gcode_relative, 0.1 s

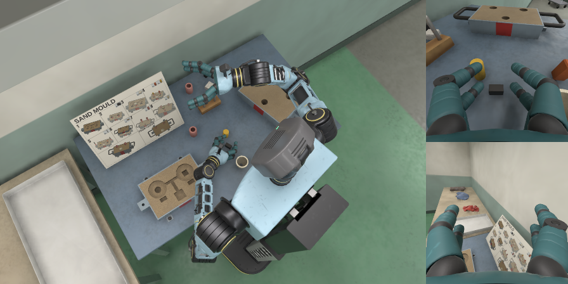R 441 -11 1417, 60 80 -7, 80 -59 11, 112, tips 19 -66 131, 19 66 131, -19 66 131, -19 -66 131. L 332 -108 913, 19 -88 -44, -98 -22 0, 43, tips 19 29 131, 19 -30 131, -19 -30 131, -19 30 131. Base. Camera 17 306 2324, 25 -24 -94, -70 -71 0

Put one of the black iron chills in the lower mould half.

T2 G91 G1 X0.7 Y-2.1 Z-6.9 A0.0 B0.0 C0.0 S33.2
T2 M100 (thumb) 0.0 -5.0 -0.5
T2 M100 (index) 0.0 7.0 -1.2
T2 M100 (middle) 0.0 7.0 -1.2
T2 M100 (ring) 0.0 -7.0 -1.2
